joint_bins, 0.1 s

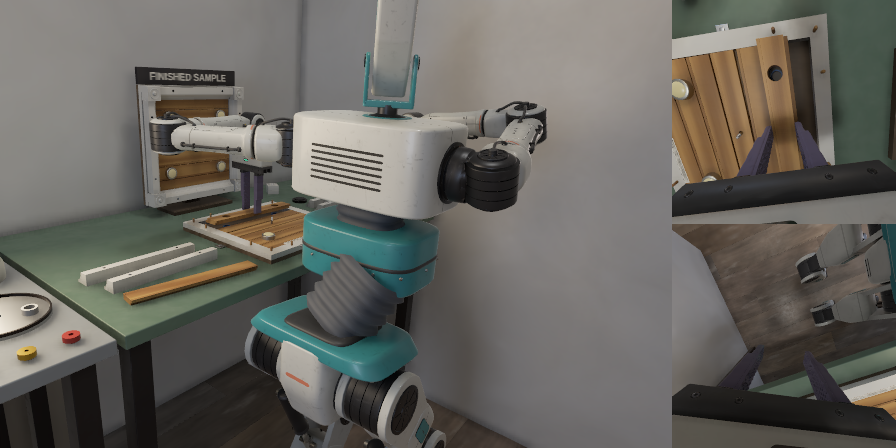R joints 105 -4 -96 88 -75 83 30, 364 101 93, 0 0 -100, -87 49 0, 74. L joints 91 122 -88 121 -89 93 -2, 199 540 57, 0 0 -100, 0 100 0, 41. Torso joints 281. Base. Camera -796 -533 476, 76 57 -30, 61 -79 6

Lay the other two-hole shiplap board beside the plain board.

128 128 128 128 128 128 128 147 129 128 125 128 126 126 128 64 128 128 128 128
